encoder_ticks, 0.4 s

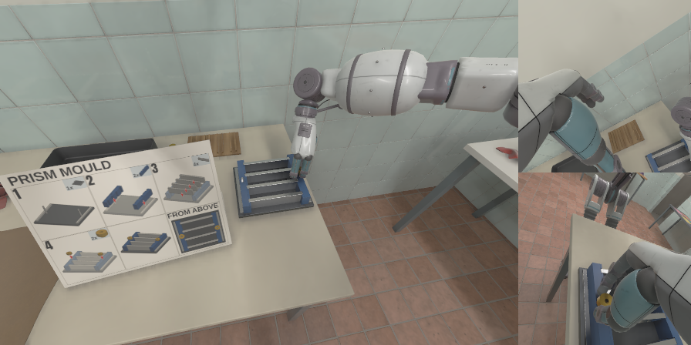R joints 117 49 -107 95 125 -87 -112, 617 -238 79, 0 -1 -100, -88 48 0, 18, tips 22 37 153, 31 75 154, 6 76 154. L joints 130 16 -59 96 69 -115 69, 664 -72 588, 0 0 -100, -100 0 0, 119, tips 22 14 152, 30 -130 154, 6 -130 154. Torso joints 459. Base. Head -11 49. Camera 203 -16 574, 65 -13 -75, -20 -98 0
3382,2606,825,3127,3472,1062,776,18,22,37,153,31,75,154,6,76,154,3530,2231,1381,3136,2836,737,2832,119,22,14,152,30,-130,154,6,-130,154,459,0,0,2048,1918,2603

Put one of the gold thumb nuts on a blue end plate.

3369,2690,834,3182,3492,1254,1035,3,22,61,145,29,60,149,7,67,150,3528,2232,1381,3137,2835,738,2832,119,22,14,152,30,-130,154,6,-130,154,461,0,0,2048,1919,2604
